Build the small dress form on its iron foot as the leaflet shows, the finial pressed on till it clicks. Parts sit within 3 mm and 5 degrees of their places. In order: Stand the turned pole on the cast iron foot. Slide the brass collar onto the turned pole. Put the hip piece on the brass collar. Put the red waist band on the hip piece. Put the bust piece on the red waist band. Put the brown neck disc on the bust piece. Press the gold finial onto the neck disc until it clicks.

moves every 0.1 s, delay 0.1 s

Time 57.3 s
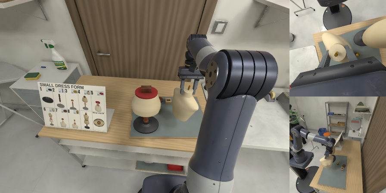C547 R551614363498594466400500506048e546539301 E505546

R488481478500519500500
R488480478500518500500
R488479479500518500500
R487479481500518500500
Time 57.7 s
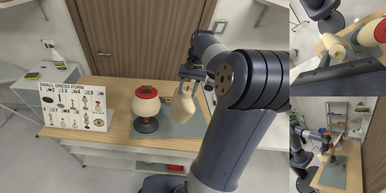C547 R545605353488594469407500537048e545533287 E505546

R488478482500519500500
R488477482500519500500
R488476483500518500500
R487476485500518500500
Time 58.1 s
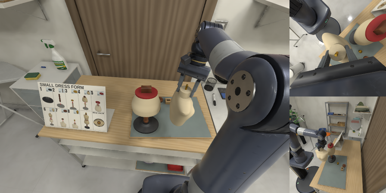C547 R540595345480594474421500562048e543530276 E505546

R487476486500518501500
R487475487500518501500
R487474490500518500500
R486474492500518500500
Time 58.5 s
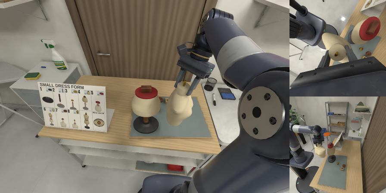C547 R535586340473594479439500579048e543528269 E505546

R486474494500518500500
R486473496500519500500
R486473499500519500500
R484474502501518500500
